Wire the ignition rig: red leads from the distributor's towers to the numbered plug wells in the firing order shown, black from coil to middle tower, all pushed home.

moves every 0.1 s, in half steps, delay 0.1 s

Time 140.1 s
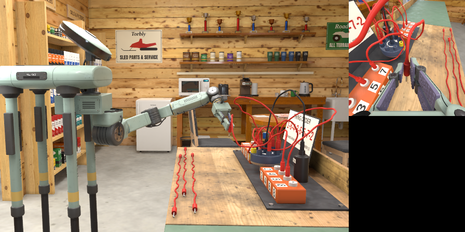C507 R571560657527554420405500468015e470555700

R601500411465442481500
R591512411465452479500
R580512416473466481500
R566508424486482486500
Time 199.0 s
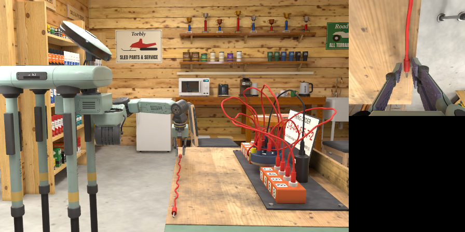C507 R508599679501597526400500505024e429542708

R500508500
hold
hold
R500500500500500500476
hold
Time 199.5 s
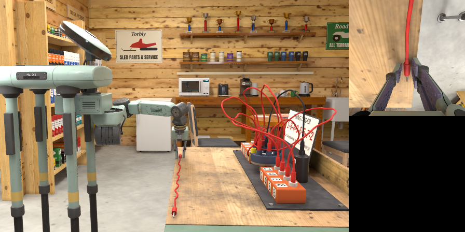C507 R508602679501597526400500505024e429544709

hold
hold
hold
hold
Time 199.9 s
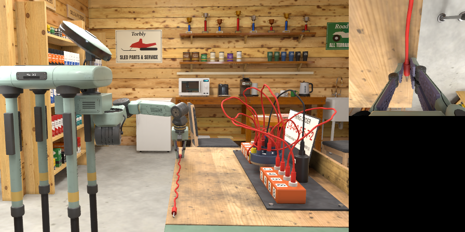C507 R508602679501597526400500505015e429544709

R500496502
R502474502
R508446504498498500500
R522418505486484500500
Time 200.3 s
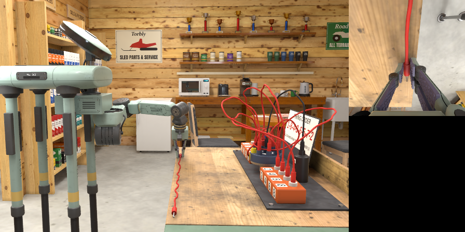C507 R508601679501597526400500505015e429543708

R538404511474468499500
R555410516466454497500
R563430518466448495500
R567448518470442491500
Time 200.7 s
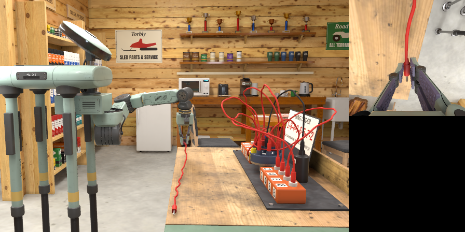C507 R515582681499599511401500486015e433538707

R567460518476438489500
R561472518482436489500
R557480518484436488500
R555484518486434484500
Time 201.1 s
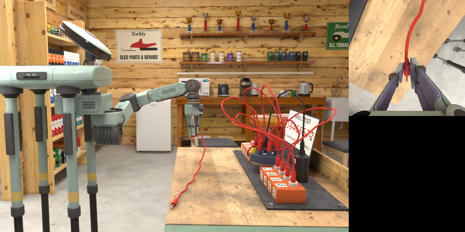C507 R529573685505600492416500446015e440536706

R553486516485436482500
R551486517485436478500
R551490517487438474500
R551492517489442470500
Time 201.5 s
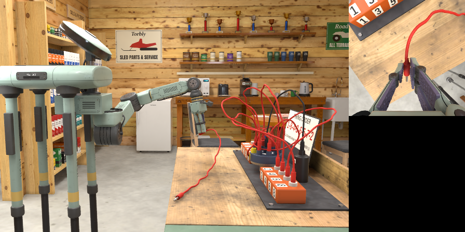C507 R540570689521597487449500414015e441536706

R553492516489444464500
R555490518491448456500
R555492518495452450500
R557492518498460446500
